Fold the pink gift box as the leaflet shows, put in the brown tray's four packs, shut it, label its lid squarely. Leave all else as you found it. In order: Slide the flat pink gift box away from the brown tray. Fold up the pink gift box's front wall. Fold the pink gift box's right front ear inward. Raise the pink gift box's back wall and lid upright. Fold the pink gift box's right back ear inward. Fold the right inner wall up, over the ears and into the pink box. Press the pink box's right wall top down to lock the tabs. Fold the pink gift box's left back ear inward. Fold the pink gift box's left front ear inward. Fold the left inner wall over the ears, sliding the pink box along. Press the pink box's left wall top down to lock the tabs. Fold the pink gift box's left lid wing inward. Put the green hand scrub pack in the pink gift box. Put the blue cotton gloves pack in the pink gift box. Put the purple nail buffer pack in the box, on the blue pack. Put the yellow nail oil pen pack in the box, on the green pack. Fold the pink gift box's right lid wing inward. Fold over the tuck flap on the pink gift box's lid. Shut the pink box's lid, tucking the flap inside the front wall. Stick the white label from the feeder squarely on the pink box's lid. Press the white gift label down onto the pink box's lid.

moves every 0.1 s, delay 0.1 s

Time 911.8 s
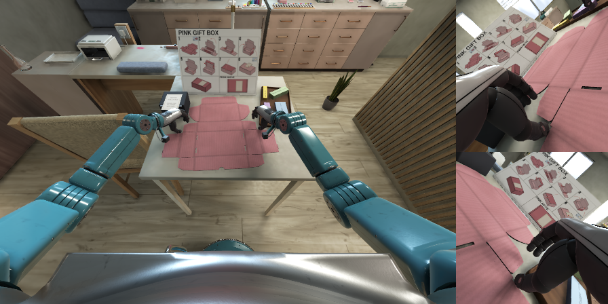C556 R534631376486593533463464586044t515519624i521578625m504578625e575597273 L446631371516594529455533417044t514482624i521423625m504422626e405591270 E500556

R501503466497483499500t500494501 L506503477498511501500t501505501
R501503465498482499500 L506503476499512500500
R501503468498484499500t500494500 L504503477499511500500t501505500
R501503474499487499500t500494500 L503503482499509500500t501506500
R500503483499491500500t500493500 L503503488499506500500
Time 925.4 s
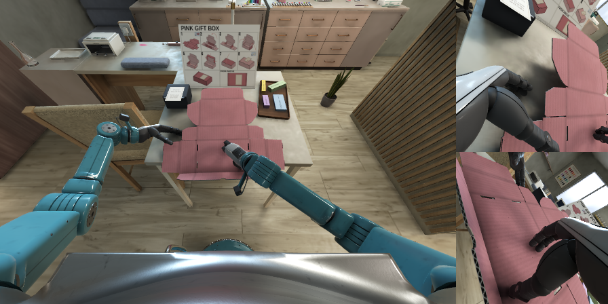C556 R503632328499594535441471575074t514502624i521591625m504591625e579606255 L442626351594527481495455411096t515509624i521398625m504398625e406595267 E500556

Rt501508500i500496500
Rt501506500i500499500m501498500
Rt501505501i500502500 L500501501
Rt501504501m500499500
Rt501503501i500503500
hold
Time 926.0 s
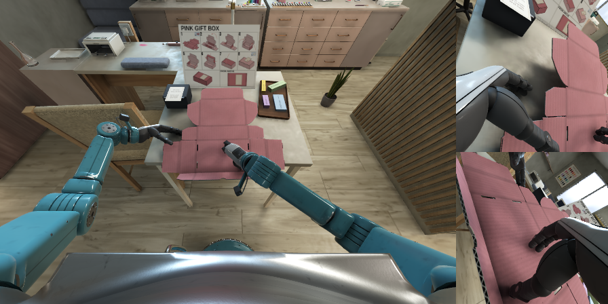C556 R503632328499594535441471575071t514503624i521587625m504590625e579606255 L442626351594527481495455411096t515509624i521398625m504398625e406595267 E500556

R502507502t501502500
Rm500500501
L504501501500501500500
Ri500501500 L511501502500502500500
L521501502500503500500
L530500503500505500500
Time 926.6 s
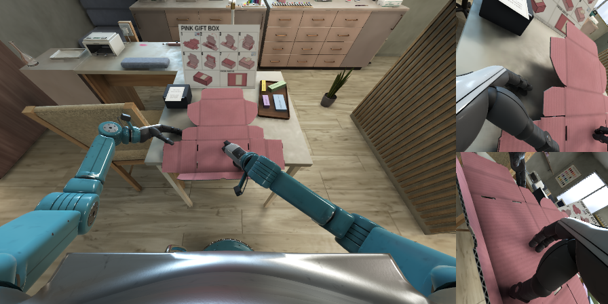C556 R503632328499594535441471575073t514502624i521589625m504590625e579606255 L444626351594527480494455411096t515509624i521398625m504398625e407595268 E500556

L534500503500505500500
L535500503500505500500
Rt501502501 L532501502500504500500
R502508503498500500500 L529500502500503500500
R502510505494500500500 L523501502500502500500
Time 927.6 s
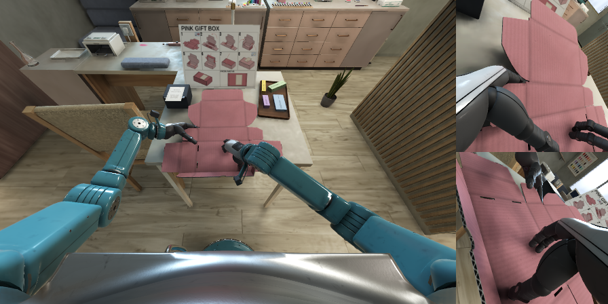C556 R503633330498599517441485579074t514500624i521589625m504588624e577603263 L467626352592528471486455412096t515509624i520396624m504398625e418596273 E500556

R503517504486500498500t501506500m500502501 L502498493514499500500
Rt501506501 L502497490517498501500i502505502
Rt501505501i500501500m500503501 L502497487517497502500i502505502
L502497485517496503500i503505502
L503498484516495504500i502505502
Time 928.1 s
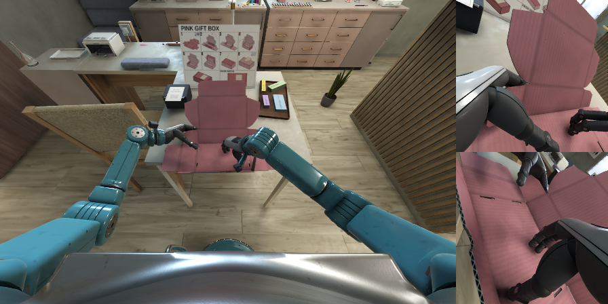C556 R503633331498600501440498580074t515499624i521588625m504587624e575600268 L468626348592535481490475404096t515509624i521396625m504398625e416602262 E500556

L505500483516495505500
L505502483516494506500i501505501
L506504483516494506500
L505505485514495506500i500502500
L504505488511497505500i500499500
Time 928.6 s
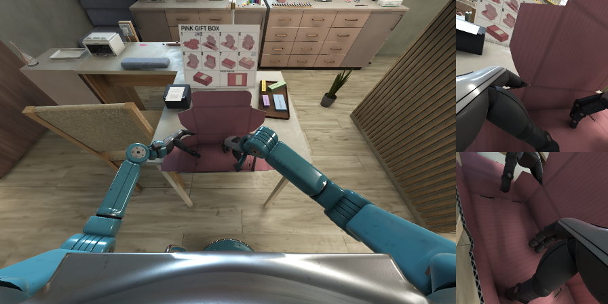C556 R503633331499600500440499580074t515499624i521588625m504587624e575600269 L469626341589546502501503400094t515509624i522402627m504398625e417609245 E500556

L503504492507498503500i500497499
Li500497499
Li500498499
L502501499500501501500
hold
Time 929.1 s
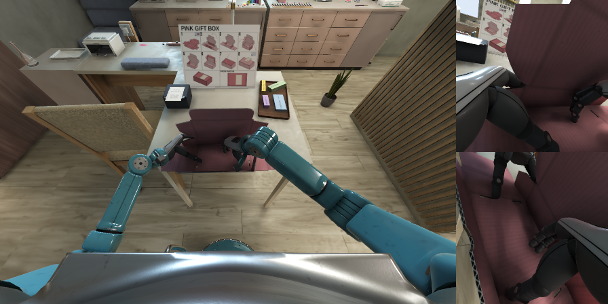C556 R503633331499600501440499580074t515499624i521588625m504587624e575600269 L470628338587549511505514401096t515509624i521399626m504398625e418610238 E500556

hold
L503503502502500501500i501498499
L504504504503499502500i501498499
L505505507504497503500i501498498
L506506510505496505500i501498498
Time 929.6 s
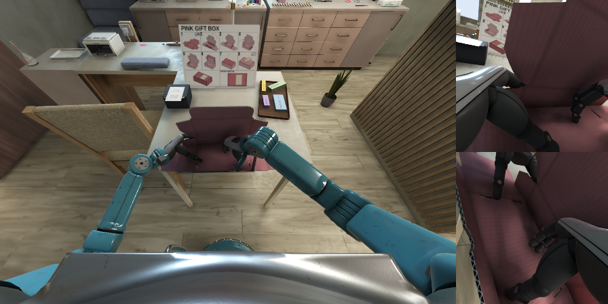C556 R503633331499600501440499580074t515499624i521588625m504587624e575600269 L470628339586550513505516401096t515509624i521399626m504398625e419611238 E500556

L506508510507497505500i501497498
L504509510508497505500i501496498
L501511507509498504500i501495497
L499513505510499503500i500494497
L498515502510500502500i500494497
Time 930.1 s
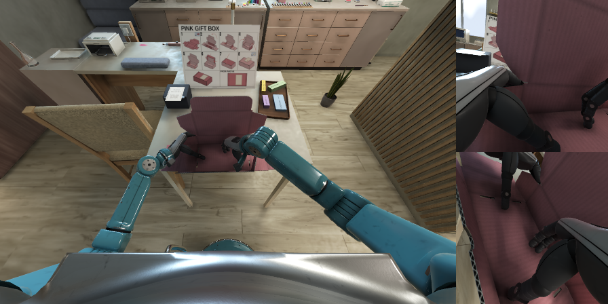C556 R503633331499600500440499580074t515499624i521589625m504587624e575600269 L471630344581553524510529405096t518510624i522398625m504398625e422611239 E500556

L498516501508499502500t491497501i500494497
L499515500505499502500t489498501i500494497
Li499495497
Lt482497501i499501500m500501500
Lt483493502i499507502m500502500
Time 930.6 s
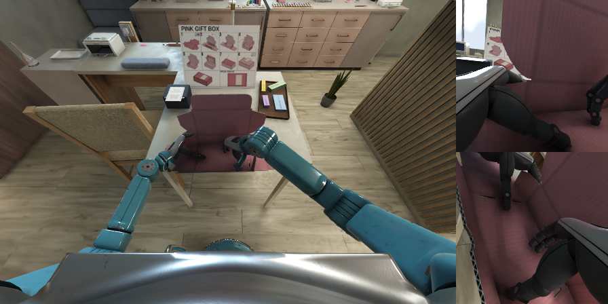C556 R503633331499600500440499580074t515500624i521589625m504588624e575600269 L469632345581551529509537408096t532509624i522393624m504398625e423611240 E500556

Lt483492502i499507502m500503500
Lt483494502i500502501m500501500
Lt483496502
Lt483499501i500496499m500499500
Li500497499
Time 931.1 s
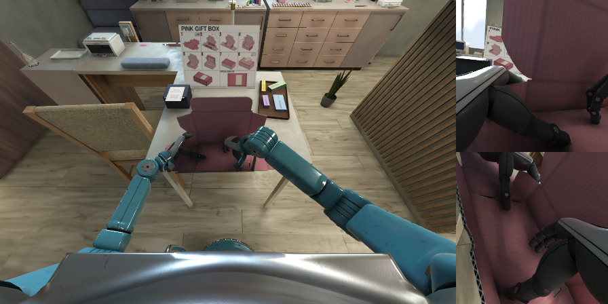C556 R503633331499600500440499580074t515500624i521589625m504588624e575600269 L469632345581551528509537408092t533507624i521401626m504400625e422611240 E500556

L502510502502499502500t482500500m500498500
L503510502501500502500i500498500
L503510503500501502500t482500501
L503510503499501502500
hold
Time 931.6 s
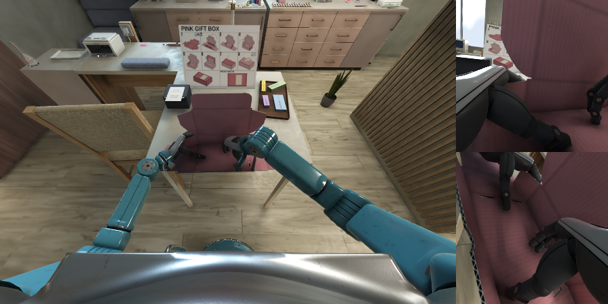C556 R503633331499600500440499580074t515500624i521589625m504588624e575600269 L469633346582551527509536407096t533509623i521398625m504398626e422611241 E500556

L503510501
L503510501501501501500t483498501
hold
hold
R503509499t500504500
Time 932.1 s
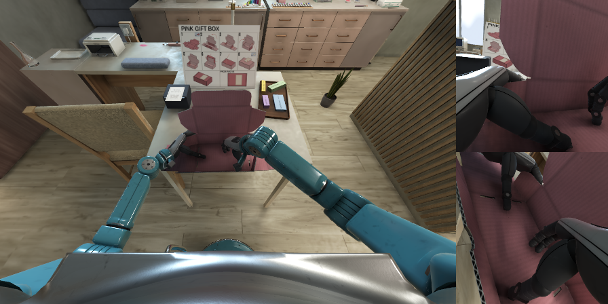C556 R503633331499600500440499580074t515500624i521589625m504588624e575600269 L469633346581552526508534406096t533511623i521397625m504398626e421611242 E500556

R503503500t500503500i500502500m500503501
R503494503500495498500t500501500i500502500m500504501
R504485507501488498500t500497500i500503500m500505501
R505480511502479498500i500503500
R508482514503473498500
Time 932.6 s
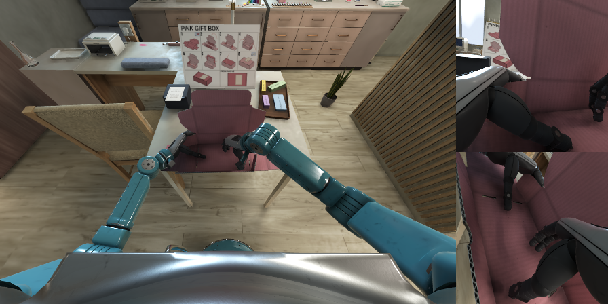C556 R504630331501600501434500575076t515501624i521592625m504592625e576598271 L469632346581552526508534406096t533512622i521397625m504398626e421611241 E500556

R513485515503472498500
R520487514503475499500
R530490511504480500500
R539493509504484501500
R548496506503489502500
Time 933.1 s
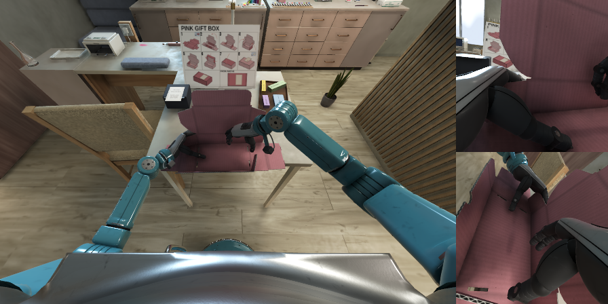C556 R513622338502600509408499540080t515499624i521594625m504594625e586588278 L469632346581552526508534406096t533512622i521397625m504398626e421611241 E500556

R555498505502493503500
R558500503502494503500
R557501504503495503500
R551501510502495503500
R543502519502495503500
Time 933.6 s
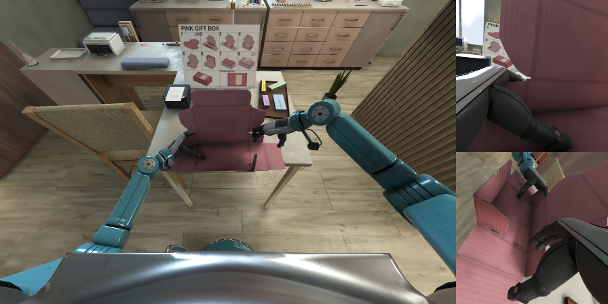C556 R540620340495599514404492526080t515499624i521594625m504594625e603583270 L469632346581552526508534406096t533512623i521397625m504398626e421611241 E500556

R528504532502496504500
R512508541501497504500
R496515534500498503500
R486520519500498500500
R482519500501499497500
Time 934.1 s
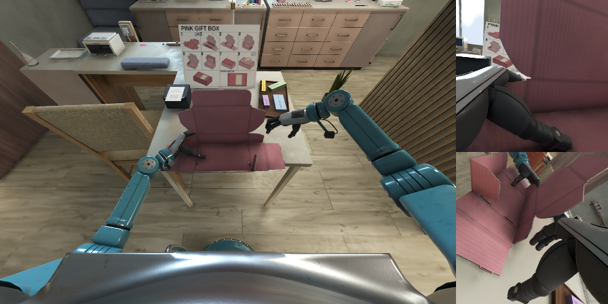C556 R552623354487598516403484519080t515499624i521594625m504594625e598581277 L469632346581552526508534406096t533512622i521397625m504398626e421611241 E500556

R480513485502499495500
R480507473501498493500
R481502469501498492500i500501500
R477501470 Li500501501
R473502474500499498500
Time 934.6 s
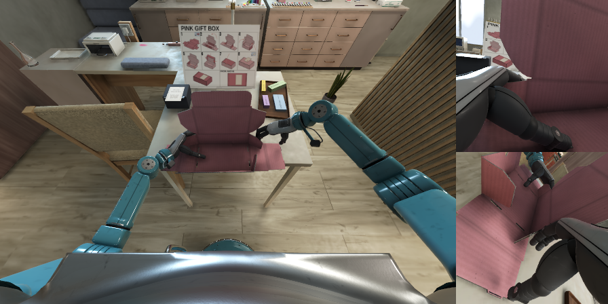C556 R542628346496598518402493516080t515499624i521594625m504594625e598584273 L469633346581552526508534406096t533511623i521397625m504398626e421611241 E500556

R469503480 Lt486497502
R469502487 Lt483497502
R480502495m500502499 Lt481496502
R493501500 Lt478496501i500498499
Lt476495501
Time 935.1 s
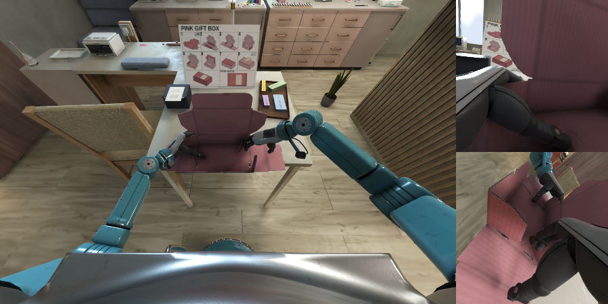C556 R529629337498598518401495515080t515499624i521595625m504593625e597588271 L469633346581552526508534406096t533511623i521399626m504398626e421611241 E500556

R500501501m500502500 L500501501500500500500t473495501
Lt471495501i500496499
Rm500502500 Lt471495499
Lt471493498i500496498
Lt471493498
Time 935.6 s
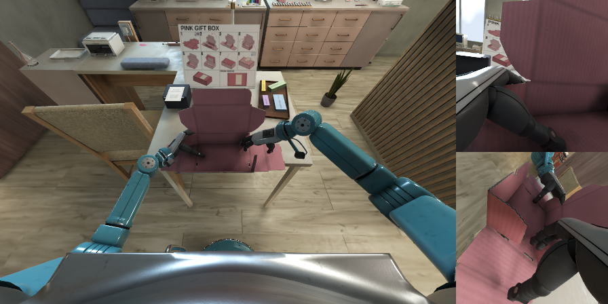C556 R528629337497598518401495515081t515499624i521595625m504595625e596588271 L470631346582551525509531405096t524511624i521397625m504398626e421610242 E500556

Lt470492498
R492501505m500501501 L499511500t470492498
R482501509 L500515499504501503500
R481498508 L501517498504501504500t470491497i500497498
R489495504 Lt468491497i500497498
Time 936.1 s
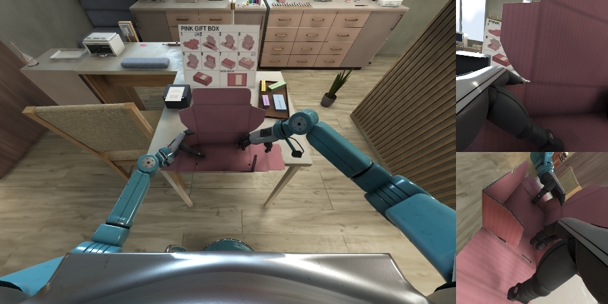C556 R525629338497598518401495515081t515499624i521595625m504595626e594588273 L470631347583551524509531405096t522510624i521398626m504398626e421610242 E500556

R496483497m499500500 Li500497498
R500470490 Lt465491496i500496498
R501467488 Lt466491496i500496497
R501474490m500499499 Li500495497
R500485494 Lt465491496
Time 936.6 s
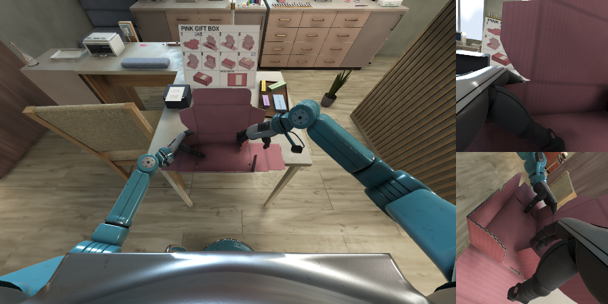C556 R523620336498598518401495515081t515499624i521595625m504596626e595586275 L470631346583551523508530405096t523509624i521397625m504398626e420610243 E500556

Lt466492496
Lt467493496i500501501
Li500504503
Lt464493495i500505503
Li499506503m500499500
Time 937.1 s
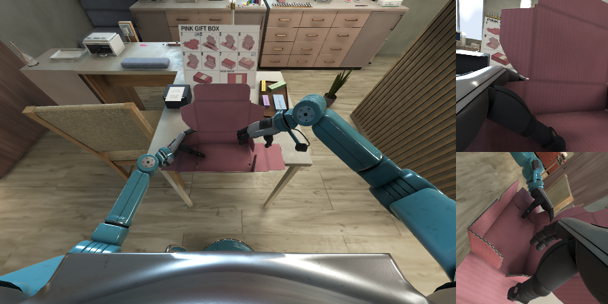C556 R523614333498598518401495515081t515499624i521595625m504594625e596585275 L470631346582552523508530405096t524509624i522393623m504398625e420610243 E500556

Lt465492495i499506502
Lt466492496i499506502
R501501501t500499500i500501500m500501500
R508501496501500501500 L501515498505500503500
R517501490504499503500 L500515497506498502500t468492496i499504501
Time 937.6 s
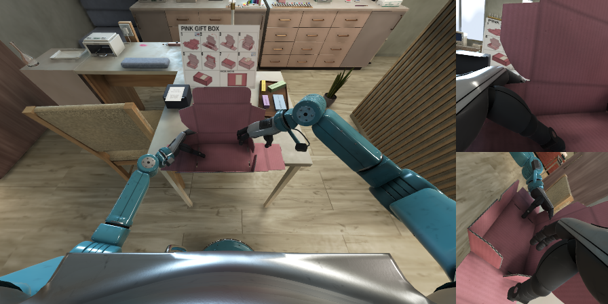C556 R523614333497598518401495515081t515499624i521595625m504595625e596585275 L470631347583551524509531405096t523510624i521397625m504397625e420610242 E500556

R529501481507497507500 L500515497506497501500t469492496
R539502475509496509500 L500514496506496501500t469492497e509504489
R543503472510496509500 L500513496507495500500t467493496e509504488
R542506472511496508500 L500513496507494499500t468493496e511504487
R539512472514497507500 L500513497505494499500t468494496i500499500e513504489
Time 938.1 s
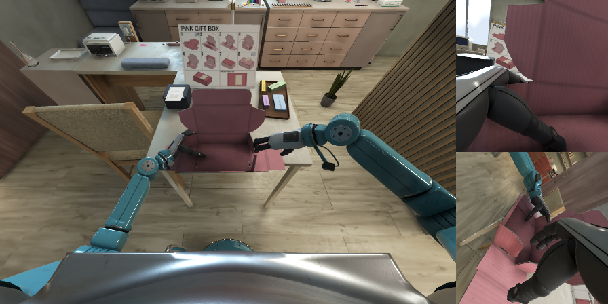C556 R538614323485594531402482509083t515498624i521595625m504595625e614582255 L469631346582549530513534407095t525509624i521400626m504397625e420611240 E500556

R536519474516498506500 L501513498504496499500t469494497e513504491
R530527476519500504500
R526533478522501502500 Lt469495497i500501500
R522538481522502500500 Lt470494497
R521541485521504498500 Lt471494497
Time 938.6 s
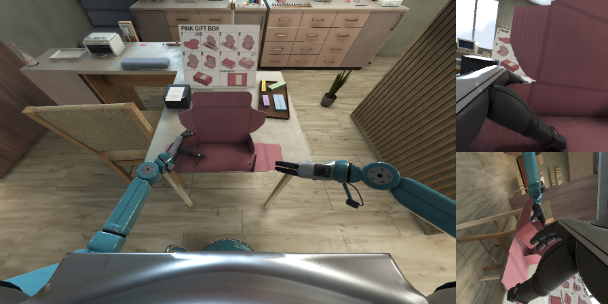C556 R555623310476578558404471499083t515498624i521595625m504595625e626573227 L468631345582546534518536408095t526508624i521398626m504397625e419611238 E500556

R516540493518505497500 Lt472493498
R510537501515505497500 Lt475494498i500497499
R504530507510504497500 L503512500504498503500t477494499i500495499
R502523507506503498500 Lt475494499
R501513505503502498500 Lt478495499i500496499
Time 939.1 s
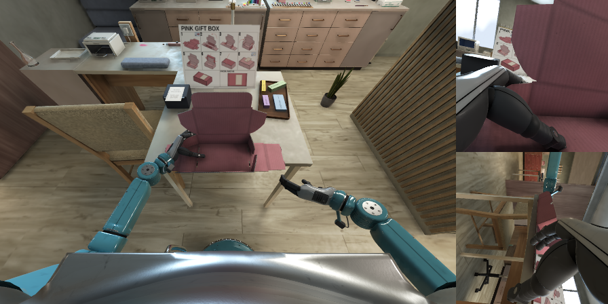C556 R563641308484558580403475499083t515498624i521595625m504595625e607592207 L468631345583545534518535408094t526507624i521400626m504397625e419611238 E500556

R500506503501501499500
Lt478495499i499500500
hold
Li499501500
R500501503 Li500502500
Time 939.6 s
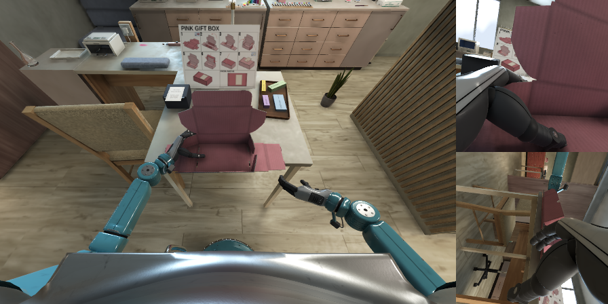C556 R563644309486556582403476500083t515498624i521595625m504595625e604595207 L468632345582545534518536409095t527506624i521395625m504397625e420611237 E500556

R499504509
R498508516
R496512523
R496507523500500501500
R498493516500500502500 Lt476497499i500496498
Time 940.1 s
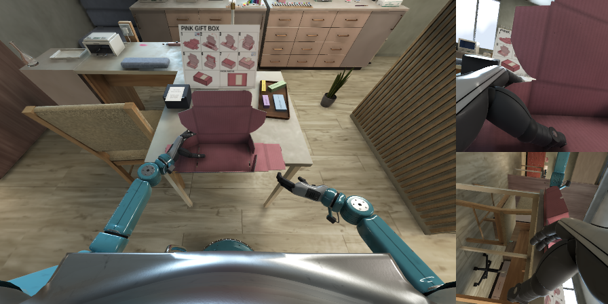C556 R562647314486556582403476500083t515498624i521595625m504595625e602598212 L468632345582545535519536409092t528505624i521401626m504397625e420611237 E500556

R500480508500500503500e511492505 Li500495498
R499472503500500504500m500501500 Li500495498
R496470502499499505500 Lt475497499i500495497
R492470502499499507500 Lt474497499i501494497
R489471503498498507500 Lt474497499i501493497
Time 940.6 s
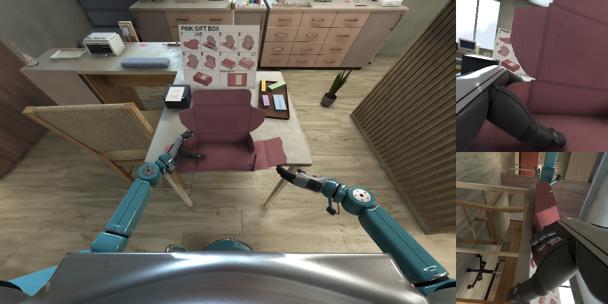C556 R561637318482555582404471499083t515498624i521595625m504595625e606595215 L468632345582545535519536409092t527505624i521399626m504397625e421611237 E500556

R486472503495497507500 Lt473497499i501493497
R483473504490496506500m500501500e525480521 Li501493497
R480475504484496504500m500502501 Lt472498498i501494497
R479476505479496502500 Li500495497
R480478505474497500500 Li500496497
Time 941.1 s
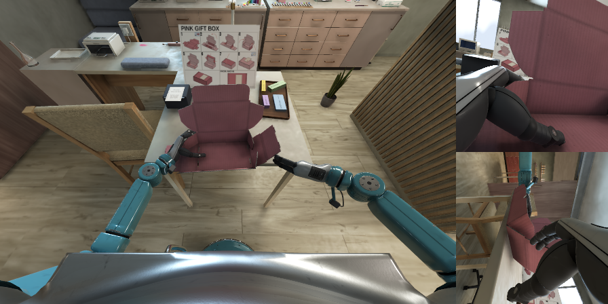C556 R552622319472564572408461499082t515498624i521595625m505595625e617586224 L468632345583544535519536409092t527503624i521394624m504397625e421611237 E500556

R482480505471500498500m499502500 Lt472499498i500496498
R483482505469503497500 Lt471499498i501496498
R483483505469508498500 Lt471499497i501497498
R482486503472514501500 Li501497498
R481489500477520503500m498502499 Li502498498
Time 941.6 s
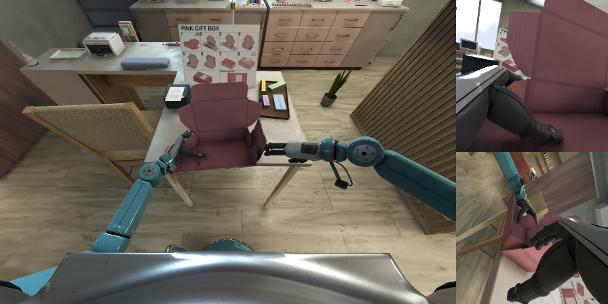C556 R543613319476591533407468519083t515498624i521595625m505595626e623573247 L469632345582544536520536409091t526500625i521392623m504397625e421611237 E500556

R481493497482526506500m498503499
R482496495488530508500e489521493 Li503499499
R482501493493532509500e484532482 Li503500499
R484504493498533510500m500499500e476542473 Li503500499
R486506494503533510500m501498500e464550462 Li503500499
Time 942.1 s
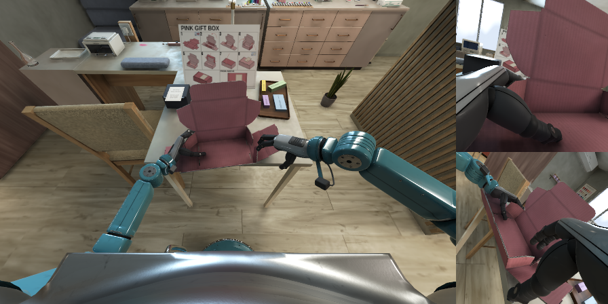C556 R534610316476596517430471565084t515498624i521595625m503598625e618581247 L469632345582543537522536409089t525498626i521392623m504397625e422612237 E500556

R487509495506534510500e450555452 Li503500499
R487510496508534509500 Lt473503496i502500499
R487510498510534508500 Li502500499
R486510499510534507500 Lt474503497i502500499
R486510500509532506500e418517452 Li502501499
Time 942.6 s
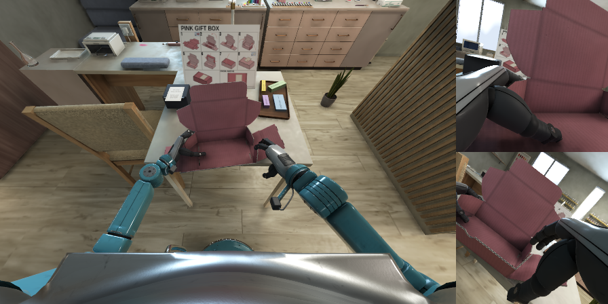C556 R527614314477588542484454588083t515498624i521596625m504596625e590606223 L469632345582543537522537409088t525498625i521393624m504397625e422612236 E500556

R488509501508525505500e442506471 Lt475503497i503501499
R491506501507517503500e465501485 Lt476504497i502500499
R496503501503509501500e483500494 Lt477504497i502500499
R498501501501503500500 Lt478504498i502500499
Li501500499
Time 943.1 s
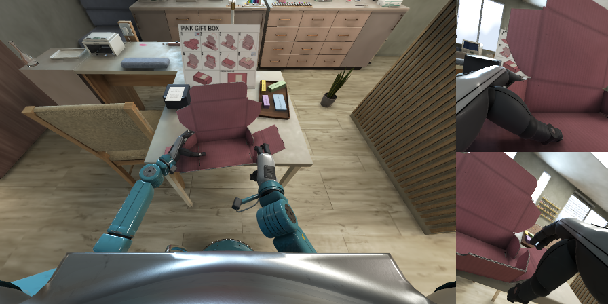C556 R522617314489580559522444580083t515498624i521595625m504596625e564611209 L469632345582543537522537410088t526498625i522394624m504397625e423612236 E500556

Lt477504498i501500499
Rt500502500i500498500m500498500 Lt479504498i501500499
R503499502499495498500t500508500i500492500m500493500e517501509 L501508498502501504500i501500499
R506498503497489496500t500512500i500488500m500488500 L501508498504501503500t478504498i501500499
R511496504495480493500t500508501i500495501m500497501e557496532 L501508498506502503500i501500499
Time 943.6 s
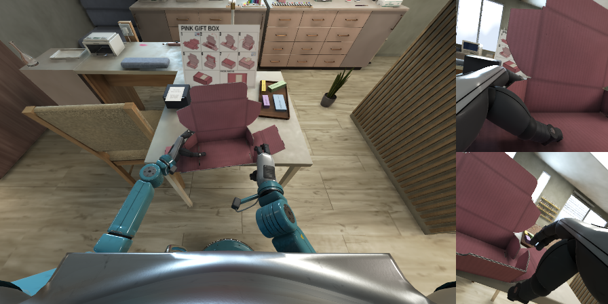C556 R523617315489580558520444581077t515501624i521592625m504593625e566611210 L469632345582543537521538410088t527498625i522394624m504397625e423612236 E500556

R514493506493472491500t500501500i500499500m500499500e576485545 L501508498507502503500i501499499
R516492507492468489500t500503500i500497500m500496500e584471554 L501508498507502503500t477504499i501499499
R515491506491467489500t501513499i500491499m500494499 L501508498506501503500t476504498i501498498e510501500
R515492507492467489500t500499500i500499500m500499500 Li502498498e506501500
R516493508493467489500t500499500i500501500m500499500 Lt475505498i502498498
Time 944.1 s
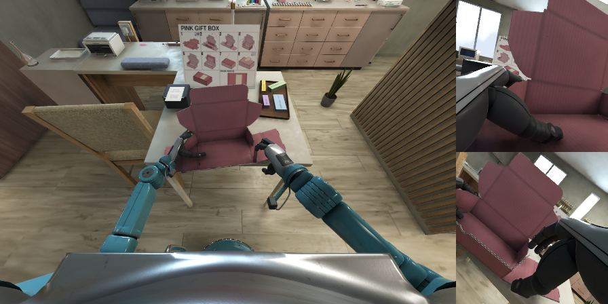C556 R528613316479589541471455584057t515512624i521583625m504584625e601600232 L468632345583539539520543412086t528497625i521395624m504397625e427612236 E500556

R518495510496467490500i500502500 Lt474504498i502498498
R519496512499467491500 Li502498498
R519497515503469492500 Lt473504498i503497498
R519498517505471494500 Lt473504497i503497498
R520500518506473495500 Lt472504497i503497498
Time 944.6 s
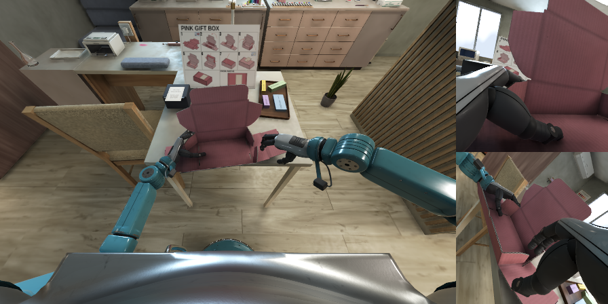C556 R537611320479595525422468554058t515511624i521583625m504583625e623571251 L468632345584539539520543412086t528497625i521395624m504397625e426612236 E500556

R522501519507474497500 Li503497498
R525503520506474499500 Lt471503498i503497498
R529505522504477502500 Lt471503497i503497498
R532507523502482505500 Lt470503497i503498498
R536509524500487508500 Lt469504496i503498498
